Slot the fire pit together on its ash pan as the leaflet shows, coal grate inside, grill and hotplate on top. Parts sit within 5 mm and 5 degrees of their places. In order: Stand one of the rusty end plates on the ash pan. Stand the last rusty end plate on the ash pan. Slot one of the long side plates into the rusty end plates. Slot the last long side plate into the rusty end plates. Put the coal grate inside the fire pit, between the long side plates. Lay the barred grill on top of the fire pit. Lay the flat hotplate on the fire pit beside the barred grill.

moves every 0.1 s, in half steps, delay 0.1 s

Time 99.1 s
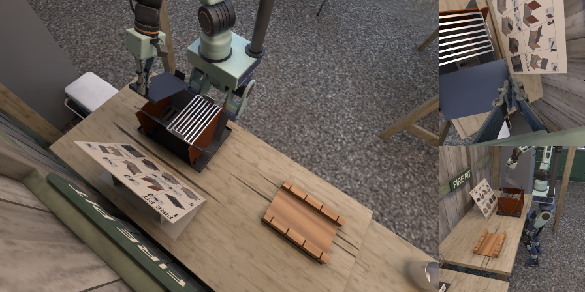C563 R444645371476592468449460424002e472550475

R514500500
R506498500
R501496501504500496500
R501496501507500496500
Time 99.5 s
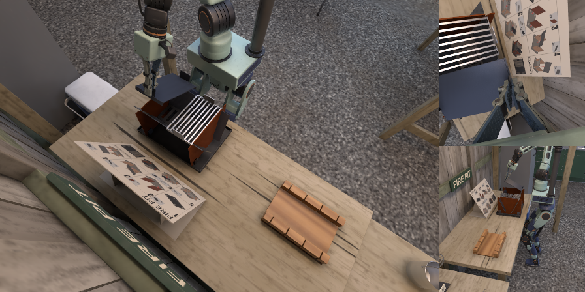C563 R448646371477592468449460424002e472549475

hold
R500494500
hold
R500500503
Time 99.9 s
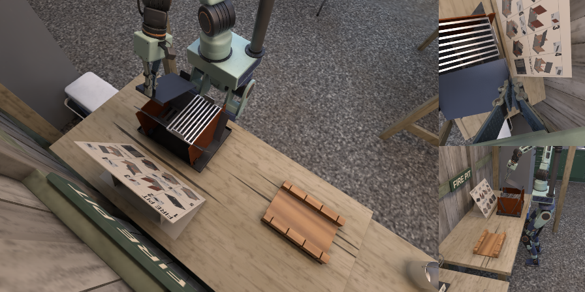C563 R448646371477592469449462423002e472549474

R501506501
R503514500506502497500
R503520500
R503524500
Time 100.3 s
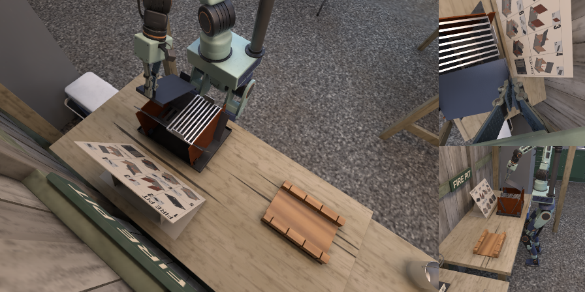C563 R448648371477592469448462423002e472548472

R501526501
R501528501e512488469
R500530500509500495500e511486459
R497534494516500490500e493486440
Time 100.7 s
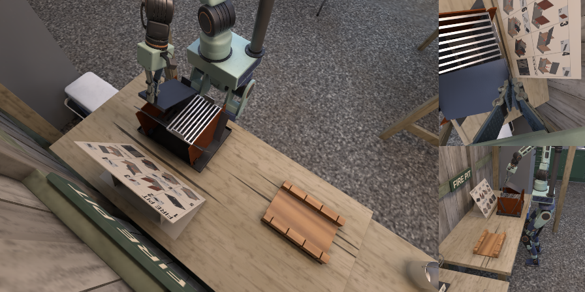C563 R448655370477592469448462423002e475546467

R493534487519500488500e482492426
R492532486522500485500e469500427
R490530487522500485500e443514441
R492532489524500485500e420528449
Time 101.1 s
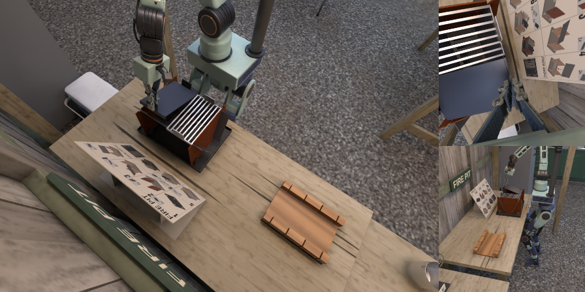C563 R447664368485597479446475420002e472544452

R493538490526500484500e409542449
R493538490526500484500e416546450
R496534493523500486500e430542459
R497526497519500488500e447536468
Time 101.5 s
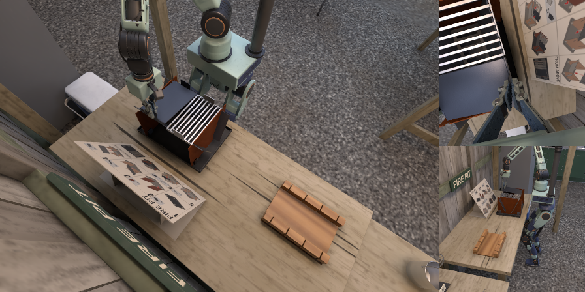C563 R445672365496600495444494417002e455552440

R497518500513500490500e465526478
R497510503510500493500e476520487
R499504501507500496500e485512493
R499502501e489508497
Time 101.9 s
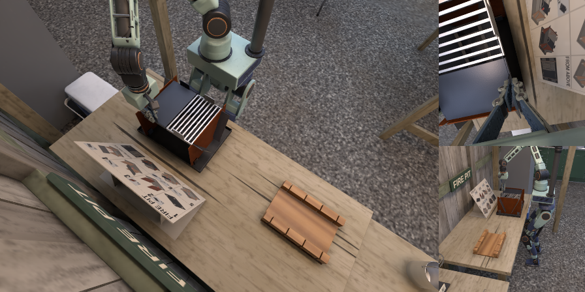C563 R444677364501600504444504417002e447558434

Re490508496
hold
hold
R500504500501500499527
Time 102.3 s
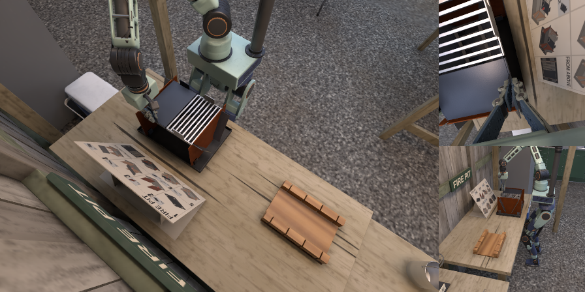C563 R444677364501600504444504417002e447559434

R500502500500500500500
R500500500
R501498501
R501490501
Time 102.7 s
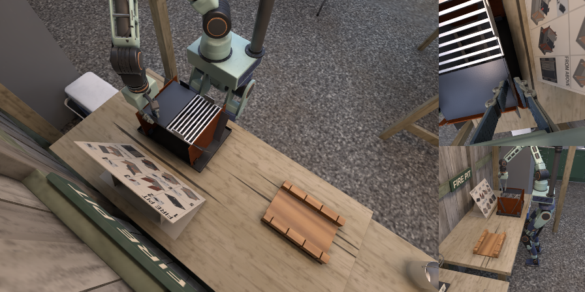C563 R444677364501600503444503417031e447558435

R500476500
R500454497
R501436499500500500540
R504426504500500500540e532476525
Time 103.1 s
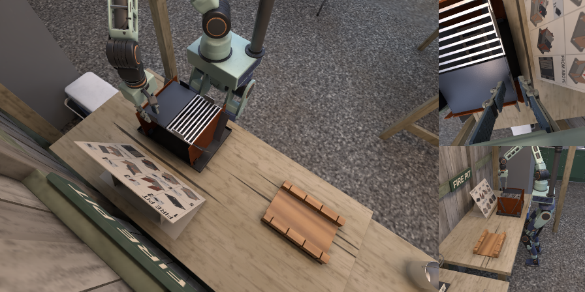C563 R444670364501600503444503417033e449556437

R507426510500500500540e535476528
R514432517501500499536e542474529
R518440522e545474529
R514456520e535482525
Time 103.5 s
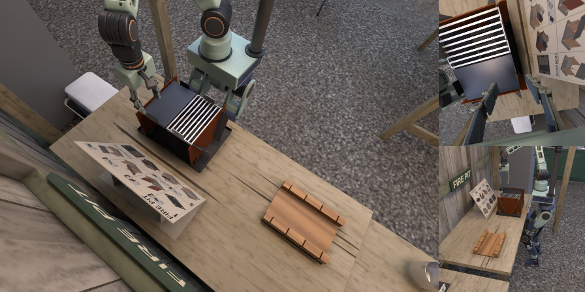C563 R446654367501600504444504417072e458550443

R508472514e522490515
Re510496507
hold
R500500500
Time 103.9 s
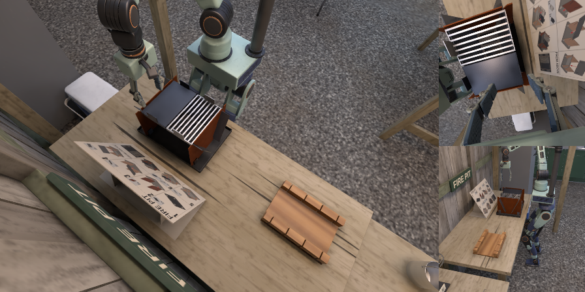C563 R448649369501600504444504417076e464547447

hold
hold
hold
hold
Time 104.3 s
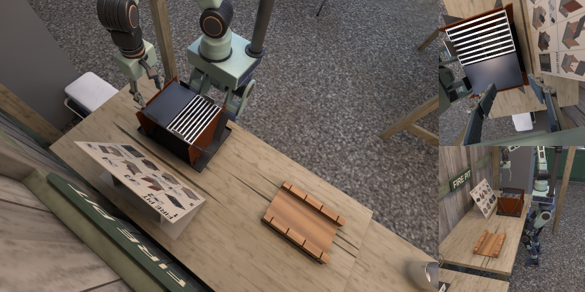C563 R448649369501600504444504417076e464547447

hold
hold
hold
hold
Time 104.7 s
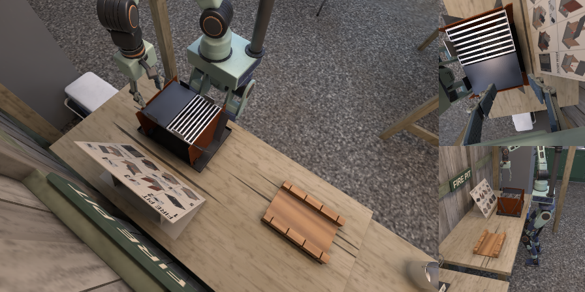C563 R448649369501600504444504417076e464547447

done
